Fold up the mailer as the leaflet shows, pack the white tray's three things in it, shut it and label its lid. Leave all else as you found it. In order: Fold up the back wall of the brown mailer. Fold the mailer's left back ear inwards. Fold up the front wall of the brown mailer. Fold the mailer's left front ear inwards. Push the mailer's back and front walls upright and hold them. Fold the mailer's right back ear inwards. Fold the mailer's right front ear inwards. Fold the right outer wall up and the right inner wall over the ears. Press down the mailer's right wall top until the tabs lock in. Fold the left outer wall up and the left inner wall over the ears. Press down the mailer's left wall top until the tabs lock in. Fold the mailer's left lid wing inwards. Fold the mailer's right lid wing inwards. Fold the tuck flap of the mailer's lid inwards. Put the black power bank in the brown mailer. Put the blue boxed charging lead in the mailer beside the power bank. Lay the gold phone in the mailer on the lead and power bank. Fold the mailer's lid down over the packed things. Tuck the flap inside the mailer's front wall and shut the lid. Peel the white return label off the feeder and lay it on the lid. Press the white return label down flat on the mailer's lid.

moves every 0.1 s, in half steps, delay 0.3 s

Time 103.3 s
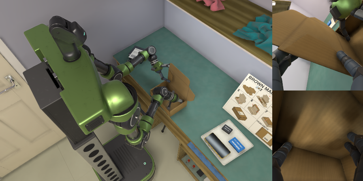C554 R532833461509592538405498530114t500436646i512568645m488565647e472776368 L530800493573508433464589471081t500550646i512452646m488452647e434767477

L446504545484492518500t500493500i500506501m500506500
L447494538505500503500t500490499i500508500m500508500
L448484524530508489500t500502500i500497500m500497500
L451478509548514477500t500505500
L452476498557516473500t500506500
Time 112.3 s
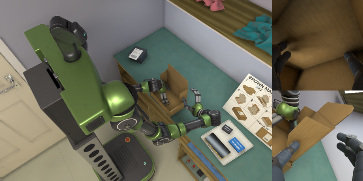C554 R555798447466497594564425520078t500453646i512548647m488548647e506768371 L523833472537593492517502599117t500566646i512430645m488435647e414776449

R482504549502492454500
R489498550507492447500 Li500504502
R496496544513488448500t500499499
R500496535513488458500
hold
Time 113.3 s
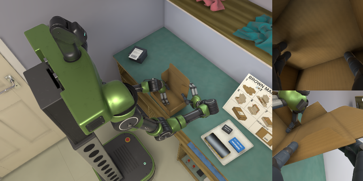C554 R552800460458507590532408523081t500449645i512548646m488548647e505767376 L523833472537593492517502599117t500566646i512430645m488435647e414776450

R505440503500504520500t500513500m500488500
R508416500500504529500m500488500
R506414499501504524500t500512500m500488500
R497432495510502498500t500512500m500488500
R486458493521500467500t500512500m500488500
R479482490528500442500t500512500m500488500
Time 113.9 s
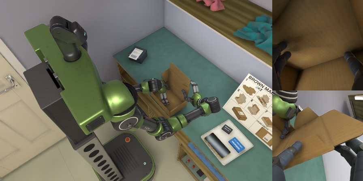C554 R553788460459502591545413522064t500461645i512548646m488535647e506767376 L523833472537593492517502599116t500566646i512430645m488435647e414776450

R475496489532500431500t500512500m500493500
R475504491533500427500t500512500m500495500
R478508493534500425500t500508497i500493500m500495498
R483514496531500429500t500520492i500481499m500485495
R485522497527502439500t500530485i500470496m500477490
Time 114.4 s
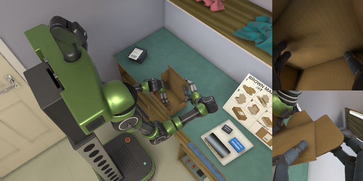C554 R549783457459500591510401505046t500472647i512549646m488521647e496772371 L523833472537593492516502599117t500566646i512430645m488435647e414776450

R489530498522502450500t500527486i500469495m500478490
R491536498518502459500t500519491i500471494m500480492
R496538499512500471500t500510497i500478494m500478491
R498538500506500482500t500506500i500484497
R501536504503500487500t500502500i500489497m500481493
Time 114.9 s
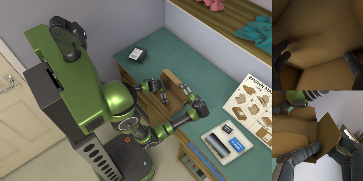C554 R546786456460500592467407485001t500501634i512528645m488510643e485775366 L523833472537592491516502599117t500567646i512431645m488435647e414776450

R501532506504498489500t500497502i500495499m500484494
R499526506505498485500t500492504i500501500m500487496
R499520506506498482500t500488506i500505501m500489497
R497516507505498485500t500487506i500507501m500490497
Rt500488505i500507501m500491497
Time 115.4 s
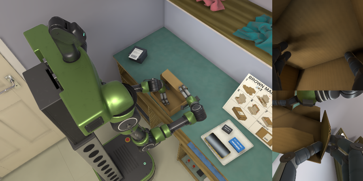C554 R546789455461499592455413480001t500502637i512524645m488515647e482775365 L523833471537592491517503599117t500567645i512431645m488435647e415776450

Rt500490504i500506501m500492498
hold
Rt500497501i500499500m500490497
Rt500502499i500495499m500487495
R496502499497500503500t500501500m500488496
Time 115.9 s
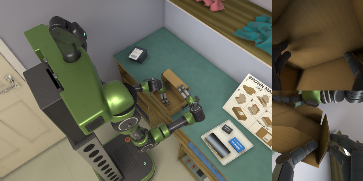C554 R546789456460499592449417478017t500490642i512532646m488517648e481776364 L523833472537592491517503599117t500567645i512431645m488435647e414776450

R486484485492500502500t500490502i500501500m500499498
R483470471486502503500t500476504i500508501m500516500
R489472459482504504500t500471503i500510501m500523499
R495480452479504505500t500475502i500508501m500521500
R499486443477504505500t500482500i500505500
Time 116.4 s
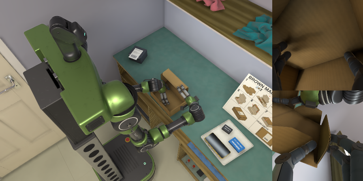C554 R544787453461503592450416481027t500482644i512532646m488519647e479776363 L523833472537593492516502599117t500566646i512430645m488435647e414776450

R503488432475506506500t500488499i500502500m500506499
R504488419473506506500t500498500m500502500
R503488423473506506500t500504500i500499500
R503492448t500506500m500499500
Rt500504500m500499500
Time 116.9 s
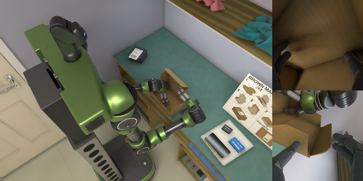C554 R544783440465518592452412499069t500454645i512540647m488540646e476776361 L523833472537593492516502599117t500566646i512430645m488435647e414776450

R501500496498500500500
hold
hold
R528526498489504496500t500497500i500502500m500503500 L496508499
R558552495476508493500 L499490494
R580570490469510491500t500498500m500502500 L506472480
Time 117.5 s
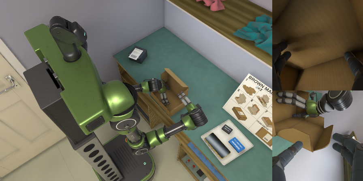C554 R544782433466524591454412506062t500460645i512539647m488539647e475776360 L523833472537593492516502599117t500566646i512430645m488435647e414776450

R585574487465512489500 L513450466
R584574481465512489500 L505426458496498499500t500501500m500499500
R583572477462510488500 L493410459492496500500m500499499
R585572475460508488500 L472404465488494501500
R586570473458508487500 L453408472484494502500
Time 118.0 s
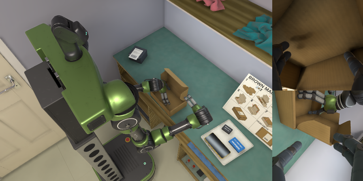C554 R559795431473542587450417525067t500457645i512541647m488541647e485775363 L525828468536593491516503599115t500566646i512434646m488435647e415776449

R590566470456506485500 L428424481484494502500
R588560464454504486500 L412438491482494502500
R589552458451502484500 L408450510474490502500
R588546452449502485500 L416458535466486502500
R589538447447500483500 L431466567455482502500
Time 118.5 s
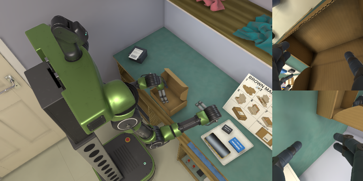C554 R578811425482568571446433551067t500457645i512541647m488541647e498771368 L516809461536592484512512598116t500567646i512434646m488434646e408777449

R590532445445496484500 L441472593448478504500
R589520441443492482500 L447478612442476505500
R589508439441490483500 L453482619440474505500
R586494438441488483500 L469488618439474503500
R579484441443486484500 L487496614441474503500
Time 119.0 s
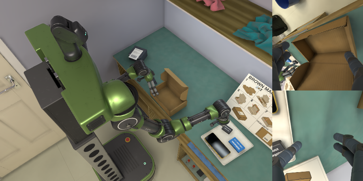C554 R598821413491591539439463570067t500457645i512541647m488541647e513764375 L500801473539584461499542591116t500567646i512434646m488434646e404777448

R554484459460490488500 L520510606444476504500
R526490478478494493500 L550524597444476504500
L574536592446476504500
L585542586448476504500
L588544573452478505500
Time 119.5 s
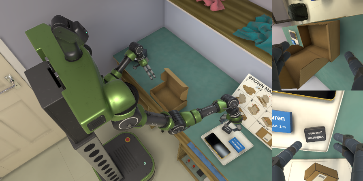C554 R615821400499600502431498572067t500457645i512541647m488541647e523755380 L498800497546561436483577561116t500567646i512434646m488434646e419774464

L588544552458480503500
L583538506472486502500
L575530467
L552518458
L524508472
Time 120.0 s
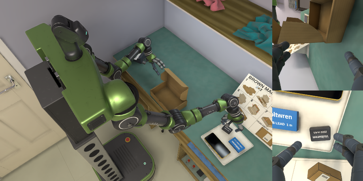C554 R616821400500600500430500572067t500457645i512541647m488541647e523756380 L517808513556535425474594524116t500567646i512434646m488434646e436763485

hold
hold
hold
hold
hold
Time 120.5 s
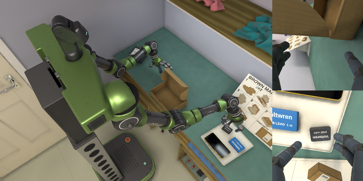C554 R616821400500600500430500572067t500457645i512541647m488541647e523756380 L525811508558533425473594520116t500567646i512434646m488434646e438763484

L496498499
R497498497 L493496497
hold
R497498497
hold
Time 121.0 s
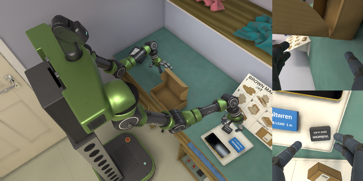C554 R616821400500600500430500572067t500457645i512541647m488541647e523756380 L525811508558533425473594521116t500567646i512434646m488434646e438763484

hold
R494524501
R491550506500502500500
R491560506
R497552503 L498498500
R499536496
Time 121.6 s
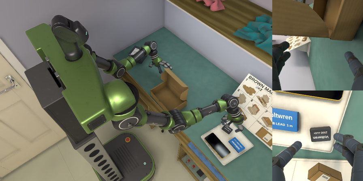C554 R615823400500600500430500572067t500457645i512541647m488541647e523755380 L525811508558533425473594521116t500567646i512434646m488434646e438763484

R503524493
R503510493
hold
hold
hold
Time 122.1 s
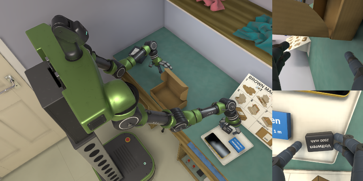C554 R615833400500600500431500572067t500457645i512541647m488541647e526753381 L525811508558533425473594521116t500567646i512434646m488434646e438763484

Rt500504500i500496500m500496500
Rt500512500i500488500m500488500
Rt500508500i500492500m500492500
Rt500501500i500500499m500499500
Rt500505499i500498499m500498499
Rt500512497i500493498m500493498
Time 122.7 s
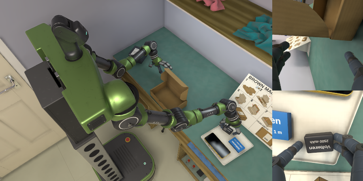C554 R615833400500600500431500572055t500464646i512536647m488536647e526753381 L525811508558533425473594521116t500567646i512434646m488434646e438763484

Ri500492499m500492499
Rt500515497i500486498m500486498
R498494498
R496478499
R492460502
R469454507502500498500
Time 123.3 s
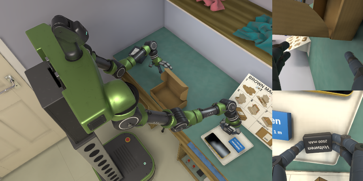C554 R615833400500600500431500572052t500466645i512535646m488535646e526753381 L525811508558533425473594521116t500567646i512434646m488434646e438763484

R442458515502498498500
R411466522502498498500
R392468528502498498500
R380472531503498497500
R376474532503498497500
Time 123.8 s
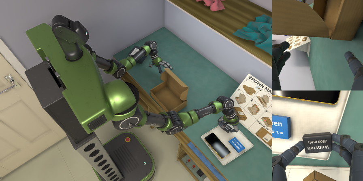C554 R607825402502600501431501572052t500466645i512535646m488535646e515761379 L525811508558533425473594521116t500567646i512434646m488434646e438763484

R376474532503498497500
R376474532502498498500
R376474532502498498500
R376474532502498498500
R376474532503498497500
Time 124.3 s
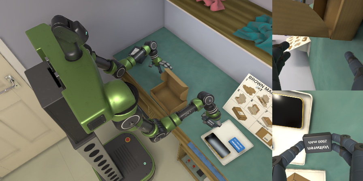C554 R581819409504600503429501571052t500466645i512535646m488535646e493772374 L525811508558533425473594521116t500567646i512434646m488434646e438763484

R376476532503498497500
R379476535503498497500
R382478541503498497500
R389480554503496495500
R398484566503496495500
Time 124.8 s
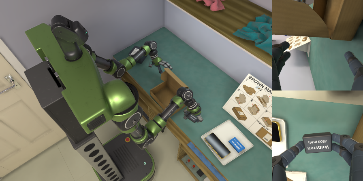C554 R554814416508600505428502570052t500466645i512535646m488535646e477776367 L525811508558533425473594521116t500567646i512434646m488434646e438763484

R409488580505494495500
R422490589505490495500
R432494597501484496500
R440496599500478498500
R449500602498472500500
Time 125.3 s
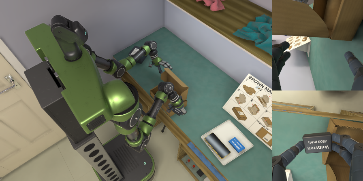C554 R533811431512599508426504567052t500466645i512535646m488535646e472776365 L525811508558533425473594521116t500567646i512434646m488434646e438763484

R455500600497468503500
R459500599495466503500
R461500599495466503500
R461500599494466501500
R463500592494468501500
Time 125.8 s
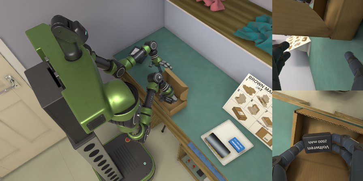C554 R521811453510599507414506550052t500466645i512535646m488535646e474774378 L525811508558533425473594521116t500567646i512434646m488434646e438763484

R473498563498476500500
R486498530
hold
hold
L499498496
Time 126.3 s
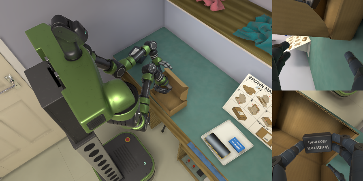C554 R515811471509600505405507531052t500466645i512535646m488535646e475771390 L525811508558533425473594520116t500567646i512434646m488434646e438763484

R500498498
hold
R502514502498496502500
R509542504497488505500
R514568507495482505500
R516580507494480508500
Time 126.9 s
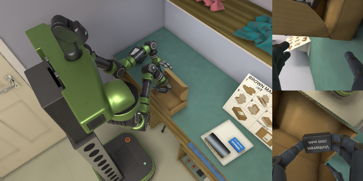C554 R515812471508600506405506530052t500466645i512535646m488535646e475771390 L524811508558533425473594521116t500567646i512434646m488434646e438763484

R514576507494484508500
R512564506495490507500
R509550504497494507500
R504536501
R502522498
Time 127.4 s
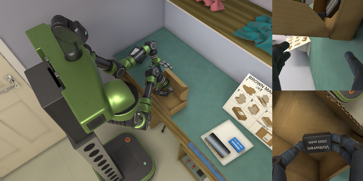C554 R518828473502600501402502519052t500466645i512535646m488535646e477770392 L525811508558533425473594521116t500567646i512434646m488434646e438763484

R500510498500500500500
hold
R500498498
hold
hold
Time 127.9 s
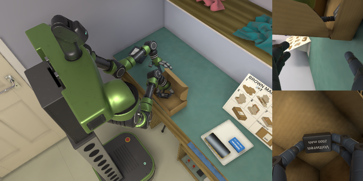C554 R518833473500600500402500518052t500466645i512535646m488535646e478769393 L524811508558533425473594521116t500567646i512434646m488434646e438763484

hold
hold
hold
R499496496
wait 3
Rt500511498i500490498m500490498
Rt500504500i500497500m500497500
R500498498t500499500i500501500m500501500
Rt500498500i500502500m500502500
Rt500497500i500503500m500503500
Ri500503500m500503500
Ri500502500m500502500
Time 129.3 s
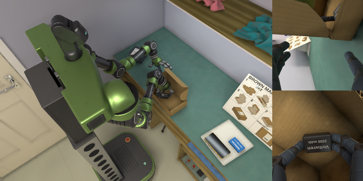C554 R518833473500600500402500518055t500464645i512536647m488536647e477770393 L525811508558533425473594521116t500567646i512434646m488434646e438763484

R500500498t500498500
R500496498
R497474497502500498500
R494448493505502493500
R487424489506510490500
R484410483508518490500
R488410472508526492500
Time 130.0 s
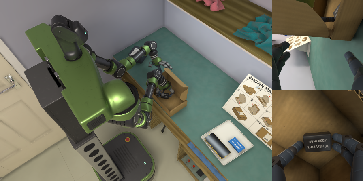C554 R518831473501600501402501518061t500460645i512539646m488539647e477770392 L525811508558533425473594521116t500567646i512434646m488434646e438763484

R496420454507530494500
R514446423507536496500
R532470396507540496500
R544490377508542498500
R549496372508544498500
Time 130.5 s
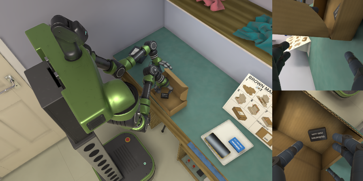C554 R516813467508600506406506533061t500460645i512539646m488539647e475772386 L524811508558533425473594520116t500567646i512434646m488434646e438763484

R554498373506542499500
R558500376502538500500
R568502382499534504500
R576504391497528507500
R588508400497524507500
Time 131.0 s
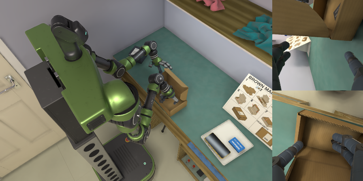C554 R527810441512599509421504561061t500460645i512539646m488539647e473776369 L525811508558533425473594521116t500567646i512434646m488434646e438763484

R596510407495520505500
R606512417495516505500
R612510426497512505500
R616512433497508503500
R619512435497508503500
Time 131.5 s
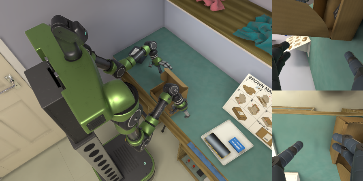C554 R545812419508600505435501576061t500460645i512539646m488539647e475776366 L525811508558533425473594521116t500567646i512434646m488434646e438763484

R619512436498508500500
R621512436498508502500
R621512436498508502500
R621510436497508503500
R619510436496508501500
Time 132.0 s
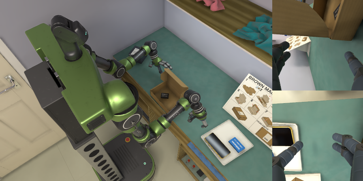C554 R571815404505600503440500580061t500460645i512539646m488539647e488774370 L525811508558533425473594521116t500567646i512434646m488434646e438763484

R619510436498508500500
R619512435498508500500
R619512435498508502500
R619510436498508502500
R614510440498506502500
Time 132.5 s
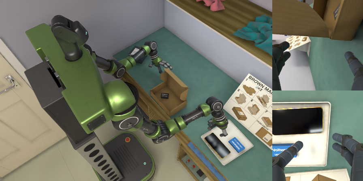C554 R597818390502600502446500584061t500460645i512539646m488539647e508766373 L525811508558533425473594521116t500567646i512434646m488434646e438763484

R579506458498504500500
hold
hold
hold
hold
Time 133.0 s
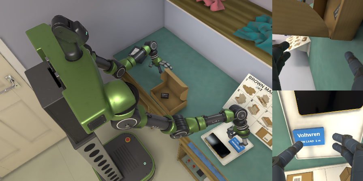C554 R620821378499600501450499587061t500460645i512539646m488539647e528753372 L525811508558533425473594521116t500567646i512434646m488434646e438763484

hold
hold
R498498500
R497498503
hold
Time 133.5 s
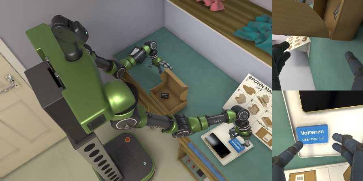C554 R621821377500600500450500587061t500460645i512539646m488539647e528753372 L525811508558533425473594521116t500567646i512434646m488434646e438763484

hold
hold
hold
R504520491t500492500i500508500m500508500
R508542482t500483500i500517500m500517500
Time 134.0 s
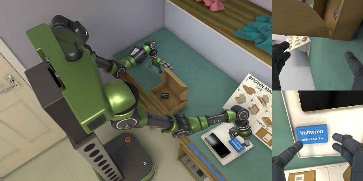C554 R621821378500600500450500587061t500460645i512539646m488539647e528754373 L525811508558533425473594521116t500567646i512434646m488434646e438763484

R506554482
R502548491t500490500
R498534500
R493522506
R490514510
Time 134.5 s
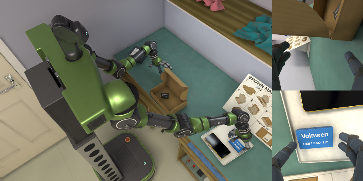C554 R622829376500600500450500587093t500444645i512554647m488554647e531751372 L525811508558533425473594521116t500567646i512434646m488434646e438763484

R489510513
R490510510
Rt500504501
Rt500506501
R495506503t500508502
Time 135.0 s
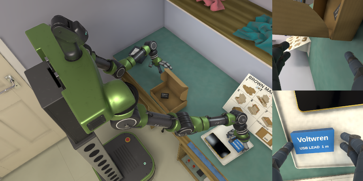C554 R621832377501600499450501587100t500438644i512555647m488555647e532750373 L524811508558533425473594521116t500567646i512434646m488434646e438763484

Rt500509502
Ri500496500m500496500
Rt500515501i500488500m500488500
hold
Rt500502500i500498500m500498500
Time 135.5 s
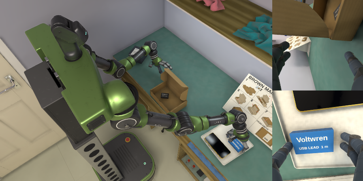C554 R621832378501600498450502587099t500439645i512555646m488555647e532750374 L525811508558533425473594521116t500567646i512434646m488434646e438763484

Rt500503500i500496500m500496500
Rt500508500i500493500m500493500
Rt500510500i500492500m500492500
Rt500511500i500490500m500490500
R498494498t500511500
